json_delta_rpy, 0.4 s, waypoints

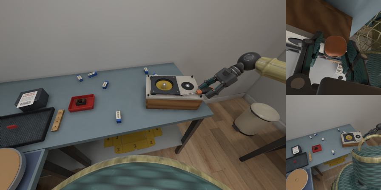R 616 -330 120, -19 66 -73, -96 -27 0, 52. Base. Head 3 46. Camera 131 3 569, 69 4 -72, 6 -100 0

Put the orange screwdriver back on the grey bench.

{"arm": {"position": {"x": -0.2, "y": 1.5, "z": 2.7}, "rotation": {"roll": -24.3, "pitch": -6.3, "yaw": 1.7}}, "base": {"forward": 0.0, "left": 0.1, "turn_left": 0.0}}
